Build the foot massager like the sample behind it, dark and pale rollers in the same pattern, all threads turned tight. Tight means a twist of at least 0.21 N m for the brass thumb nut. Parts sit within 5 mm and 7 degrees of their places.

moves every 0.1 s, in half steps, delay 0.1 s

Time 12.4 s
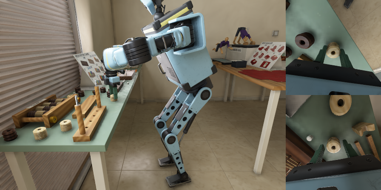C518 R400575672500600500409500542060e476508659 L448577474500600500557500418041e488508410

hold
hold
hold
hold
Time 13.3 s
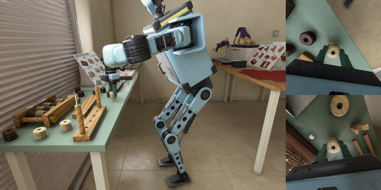C518 R401566670500600500409500541040e478504661 L447568473500600500557500418041e489502408

R511402426500476500500 L496384462500486500500
R515416409498472498500 L494390444500480498500
R516428394498468498500e500480502 L490402424500472500500
R517438388498464498500 L487420409500466500500
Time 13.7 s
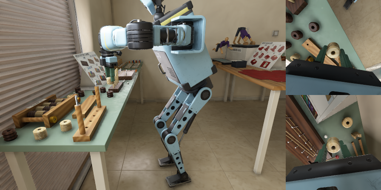C518 R404546653499600500403499524040e480499663 L446543463500600500567500425041e495490402

R518448382500462500500 L486440395500462500500
R519458377500460498500 L484460385500458500500
R521464375498460498500 L483482379500456500500
R520470373498460498500 L482500377500454500500
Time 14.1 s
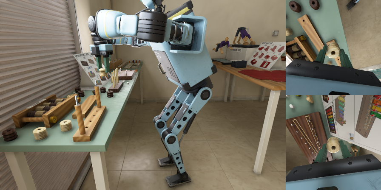C518 R409535628500600501400500495040e475499660 L443531440500600500586500449041e506488394

R520478373498460498500e452502465 L484520379500454500500e539504480
R520482373498460498500 L483534381498456500500
R520490381500462500500e450498457 L484550387498460500500
R518500392500466500500e454494459 L484566397500464500500
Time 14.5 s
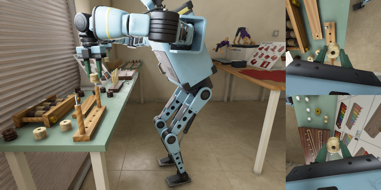C518 R414530601500600500406500465040e464499651 L439537414500600500598500480041e513490391

R513510417498474500500e466498466 L489578419500470500500
R509516445498482500500 L491584440498478500500
R505512474 L493572467498488502500
L497554486498494502500
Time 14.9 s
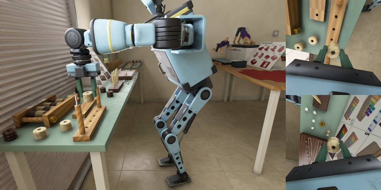C518 R416532585499600500414500449040e459500646 L437553397500600500600500501041e514496390

L499528496
L500510500500500500500
hold
L500500502
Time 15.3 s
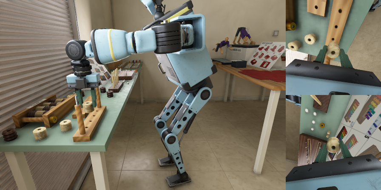C518 R416533585499600500414499449040e459500646 L437559396500600500600500502041e514497390

hold
hold
L498522509500502500500
L495542517
L494548518500502498500
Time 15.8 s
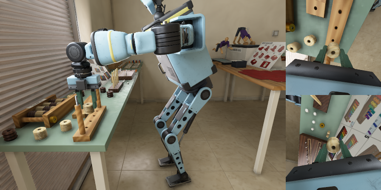C518 R417533585499600500414499449040e459500646 L437563398500600500600500501041e513499391

L494540511500502500500
L499532506
L500524502
L500514500
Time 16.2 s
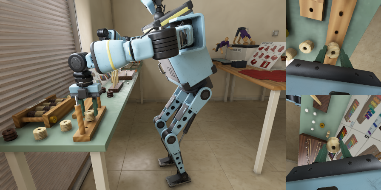C518 R416533585499600500414499449040e459500646 L436570400500600500600500500041e512501392

hold
hold
hold
L500500500500500500513
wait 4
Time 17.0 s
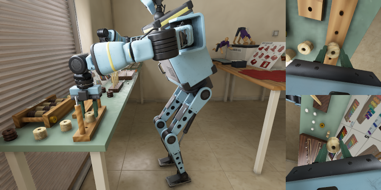C518 R416533585499600500414499449040e459500646 L436571400500600500600500500045e512502392

hold
L500482500
L500454500
L498422509500496500500
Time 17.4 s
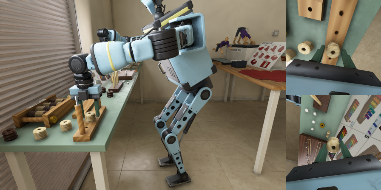C518 R416533585499600500414499449040e459500646 L436570400500600500600500500054e512502392

L498398521500492498500
L495390542498486498500e487454505
L490398568496476499500
L487418591496466499506
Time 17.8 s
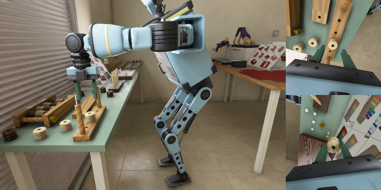C518 R417532585499600500414499449040e459499646 L435547406500600499600500509054e510492392

L486444607496458499500
L484466618496454499500
L483484624495452497500e436484544
L484500626495452495500
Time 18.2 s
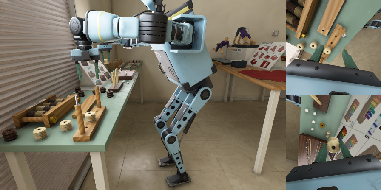C518 R416533585499600500414500449040e459500646 L432536430502600495592500539060e498488400

L484510626495452495500
L483518624495452497500
L485528622495452497500
L485534624497452497500
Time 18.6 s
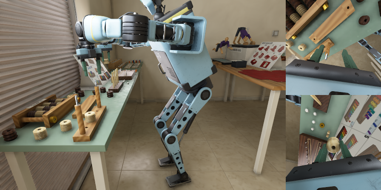C518 R416532585499600500414499449040e459500646 L428539457507599493572500569060e482488415

R500500500 L485536622497452495500
L485542620497454495500e446516593
L485546620497454497500
L484550618499456496500
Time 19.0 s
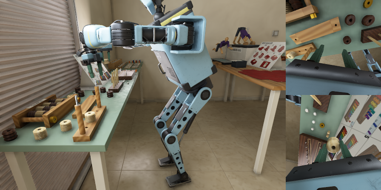C518 R416532585499600500414499449040e459500646 L425547484514599493544500590060e470492435

L486554617499456494500
L487558611499458496500
L488558599499462496500
L490554578500470498500
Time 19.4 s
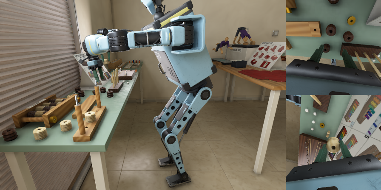C518 R416533585499600500414500449040e459500646 L422559509520598497513500599060e465500458

L493548553500482500500
L496532528502490500500
hold
L500502500
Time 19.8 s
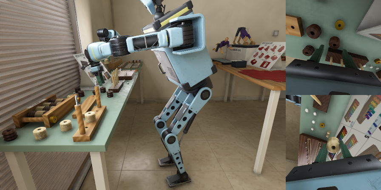C518 R416533585499600500414499449040e459500646 L421568519521598500499500600060e464504466

hold
hold
hold
L500520500
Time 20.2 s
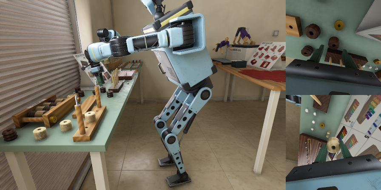C518 R416533585499600500414499449040e459500646 L421568519521598500500500600060e464504466

L500540500
L500544500
L500536500
L500522500
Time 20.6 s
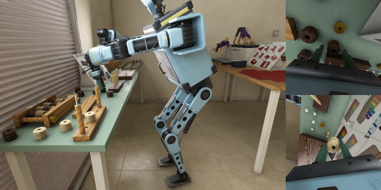C518 R416533585499600500414499449040e459500646 L421576519521598500500500600060e465509467

hold
hold
L500500502498500500469
hold
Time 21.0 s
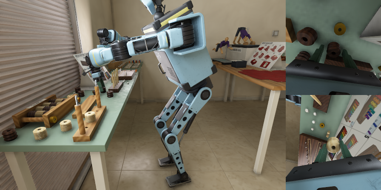C518 R416533585499600500414499449040e459500646 L421577519521598500500500600060e465509467

hold
hold
hold
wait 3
R512496471e490484490 L501472494500502500500
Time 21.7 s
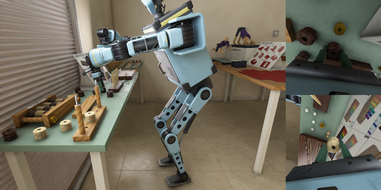C518 R416533585499600500414499449040e459500646 L421577519521598500500500600040e465509468

R528494439e476480472 L500444482500506500500
R542492407e465476458 L500428453502514500500
R550498389e454480438 L500428424502524500500
R552500381e448488421 L497434400500532500500
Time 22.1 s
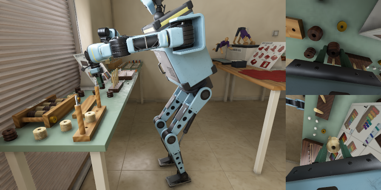C518 R422532573499600500414499449040e454496640 L421567514521598499505500600040e465504462

R554502378e451496414 L497448390500536498500
R556506378e454484408 L500462384500538498500
R554508380e460474398 L499468382498538500500
R555510382e467484391 L499476380498540500500
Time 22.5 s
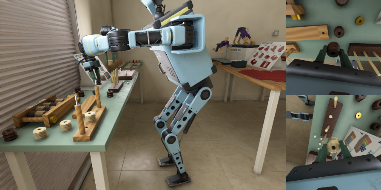C518 R434532547500600500414500449040e444493622 L420555491520598494531500595040e467496443

R554510380 L497476378500540500500
R554518380 L499486378500540498500
R552518381498502500500 L497486378500540500500
R553522382 L497488378500540500500
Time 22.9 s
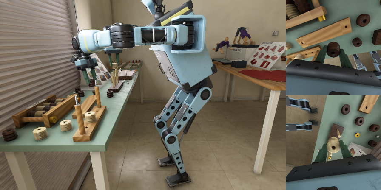C518 R448536518500600500414500450040e438492590 L420550461517598487561500579040e476492423

R553528384e510506381 L497490380498540500500
R549538394e518510390 L497492388498538500500
R542544409e521518408 L497494400500534500500
R530546438 L498496425500526500500
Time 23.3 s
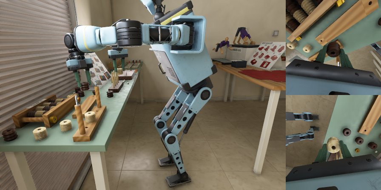C518 R459543494500600500413500450040e441495566 L419548436512598483581500559040e484491413

R515542466 L499498449498518500500
R505526487 L499496476
R500508498500500500500 L498498492500502500500
hold
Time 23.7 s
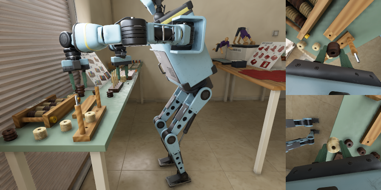C518 R462550487500600500413500450040e443498562 L419548426510598482587500549040e486491410

hold
hold
B500501499
B500504498
B500507496
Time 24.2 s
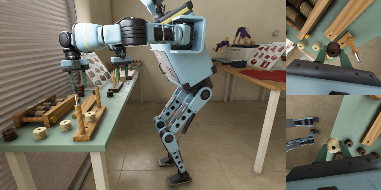C518 R462550487500600500413500451040e443498561 L419548426510598482587500549040e486491410

B500510494
B500512493
B500515492
B500517490
